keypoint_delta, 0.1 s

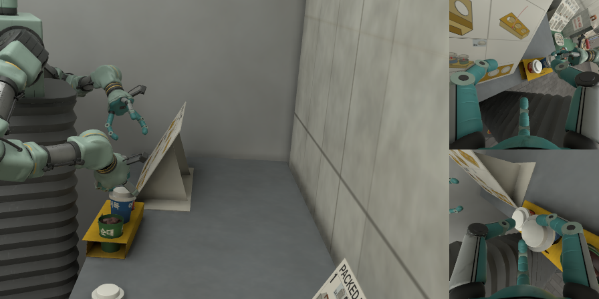R -243 532 1374, 16 64 75, -15 77 -62, 45, tips 0 -25 145, 30 15 146, -30 14 146. L -276 454 1682, 46 57 -68, 21 -81 -55, 98, tips 0 57 147, 49 -28 147, -49 -28 147. Base. Camera 683, 2 29 96, 100 -6 0

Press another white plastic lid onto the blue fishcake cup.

R527468501499508493502492507t500501500i492497498m509498498 L500500500502497498500504503t500500500i500500500m500500500 B500500500
